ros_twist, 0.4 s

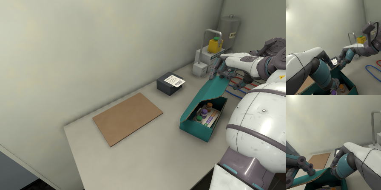R 943 -101 1037, -17 80 -58, 98 21 0, 0, tips 19 48 152, 26 65 154, 9 56 79. L 852 -80 1090, 31 -15 -94, -94 -20 -27, 27, tips 21 -25 154, 22 -90 155, 9 -54 93. Base. Camera 523 392 1471, 71 -23 -67, -38 -92 -8

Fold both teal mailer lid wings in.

right_twist: {linear: {x: 0.000, y: 0.001, z: 0.001}, angular: {x: 0.00, y: 0.00, z: -0.02}}
right_gripper: {position: 0.000}
right_thumb: {thumb_x: 0.003, thumb_y: 0.000, thumb_z: -0.001}
right_index: {index_x: -0.001, index_y: 0.003, index_z: 0.001}
right_middle: {middle_x: 0.000, middle_y: 0.000, middle_z: 0.000}
left_twist: {linear: {x: -0.008, y: 0.002, z: -0.011}, angular: {x: -0.01, y: -0.02, z: 0.00}}
left_gripper: {position: 0.025}
left_thumb: {thumb_x: 0.000, thumb_y: -0.004, thumb_z: 0.000}
left_index: {index_x: 0.000, index_y: 0.000, index_z: 0.000}
left_middle: {middle_x: 0.000, middle_y: 0.000, middle_z: 0.000}
cmd_vel: {linear: {x: 0.000, y: 0.000}, angular: {z: 0.000}}
